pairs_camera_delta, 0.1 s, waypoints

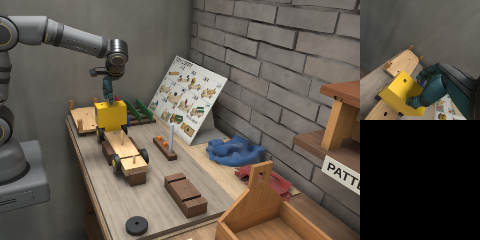R -256 -78 1079, -6 91 41, -39 -40 83, 49, tips 13 8 105, 20 67 105, 5 71 105. Camera 576, 6 -91 -41

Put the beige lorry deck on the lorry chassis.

position x=-7 y=-6 z=-2 rotation rx=-1.7 ry=+9.9 rz=+4.2 grip=-14 thumb thumb_x=+0 thumb_y=+8 thumb_z=+0 index index_x=+0 index_y=-4 index_z=+0 middle middle_x=+0 middle_y=-8 middle_z=+0
